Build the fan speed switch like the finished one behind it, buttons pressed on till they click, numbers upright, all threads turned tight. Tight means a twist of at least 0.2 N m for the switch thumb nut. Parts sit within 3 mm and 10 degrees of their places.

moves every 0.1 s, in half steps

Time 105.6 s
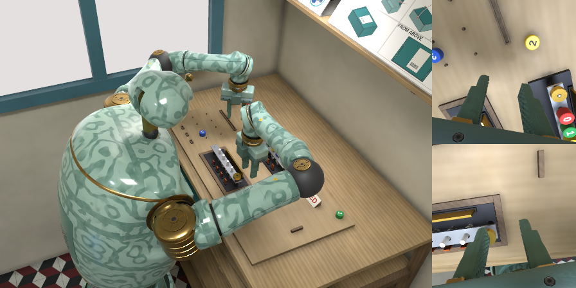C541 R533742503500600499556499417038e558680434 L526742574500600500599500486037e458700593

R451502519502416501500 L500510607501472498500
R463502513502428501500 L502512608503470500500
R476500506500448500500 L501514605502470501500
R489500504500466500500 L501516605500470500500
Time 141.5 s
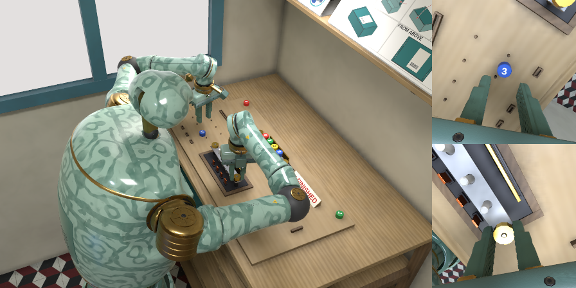C541 R525753506500600500599500512023e556712442 L497745573500600500425500433033e430708595

L515502520500468500500
L532506537500454500500
R500498500500502500500 L545510553500446500500
R500482500 L555512566500442503500
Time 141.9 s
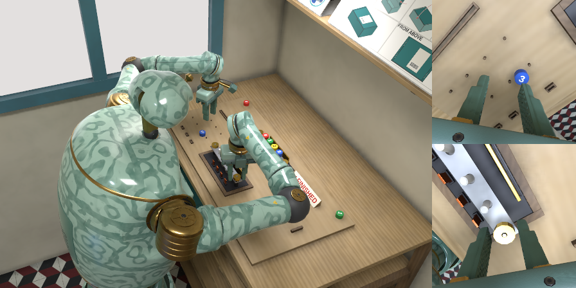C541 R525753506499600500599500511033e556712442 L503747581500600500451500413037e434709595

R504466498500500500504 L561512574502438501500
R527464489500502500500 L562512572501438498500
R553470479500506500500 L564512574501440498500
R577480473500506500500 L565514575503440500500
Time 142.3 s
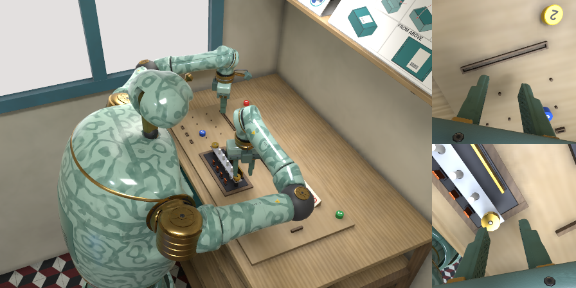C541 R531746504500600501600500509037e559707438 L517750597500600499495499400037e447711594

R592490467499506502500 L564514576503438500500
R596498465500506500500 L564514576503438500500
R595502464498506499500 L562512575503438500500
R593502466498506499500 L556510564503442500500
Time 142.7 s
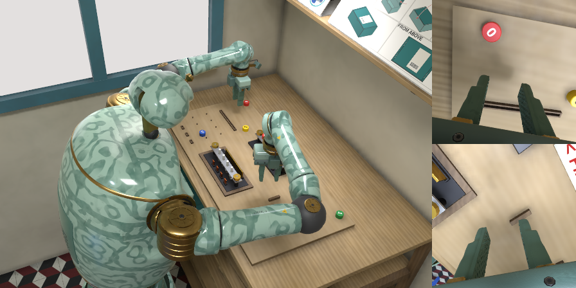C541 R552745497499600500600501504037e563704426 L531753614499600499541499409037e465711590

R595504464500506500500 L546510554503446500500
R592506464500506500500 L529506534503456500500
R593508466500506497500 L516502518504468498500
R595508467500506497500 L507500511504484498500
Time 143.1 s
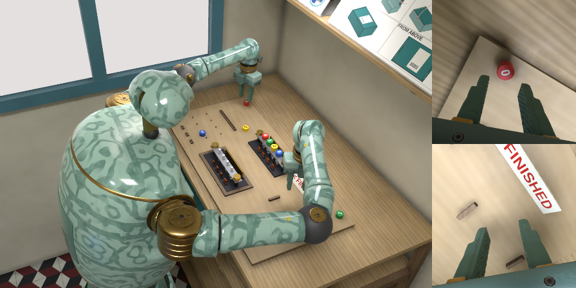C541 R574746489499600500600501500037e565703418 L538754622499600499569500428037e478708584

R595510467500506500500
R592514467500506500500 L500498500
R589516467500506497500 L498498499500500500500
R578518471500506497500
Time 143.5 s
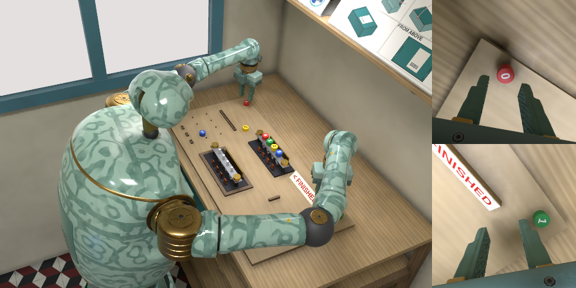C541 R595750482499600500600501495037e565702416 L538754623500600500571500429037e478708583

R566520477
R544520484500504497500
R525516492
R510510498
